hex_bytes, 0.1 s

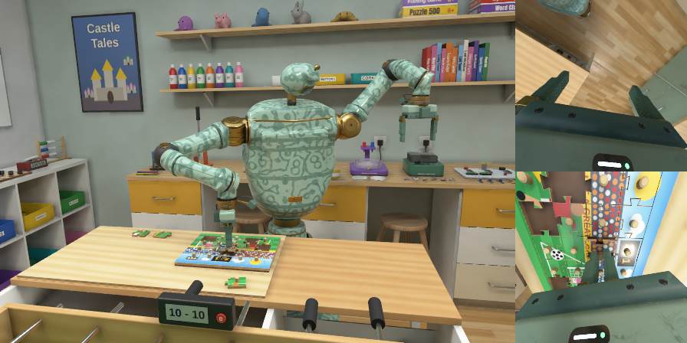R -107 499 1207, 1 100 0, 6 0 -100, 10. L 587 196 1427, 0 100 0, 99 0 16, 110. Base. Camera 555, -1 21 98, 100 2 0

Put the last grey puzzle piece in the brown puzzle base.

80880F82B800800800FEF800800800800800800000800800800
